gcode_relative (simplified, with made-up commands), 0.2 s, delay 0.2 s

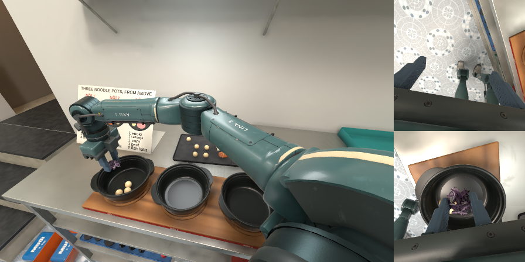R 581 -55 122, 2 0 -100, 64 -77 1, 35. L 508 259 242, 0 0 -100, 0 -100 0, 110. Base. Head -38 35. Camera 99 -54 525, 65 -51 -57, -62 -79 0

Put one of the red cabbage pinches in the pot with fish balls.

T1 G91 G1 X0.3 Y0.2 Z-27.8 A0.0 B0.0 C0.0 S30.6
